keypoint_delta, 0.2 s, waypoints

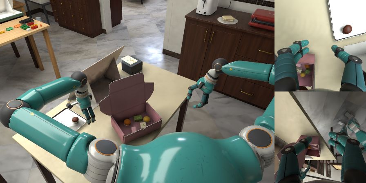R 298 735 796, -37 93 -2, 49 18 -86, 44, tips 0 -31 145, 12 30 147, -12 30 147. L -250 775 722, 1 100 0, -58 1 82, 61, tips 0 39 145, 12 -39 147, -12 -39 147. Base. Camera 897, 0 64 77, 100 -1 0

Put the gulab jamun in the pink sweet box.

R500500500498499504502500496t500500500i500500500m500500500 L458501532494500503502500497t500500500i500500500m500500500 B500500500
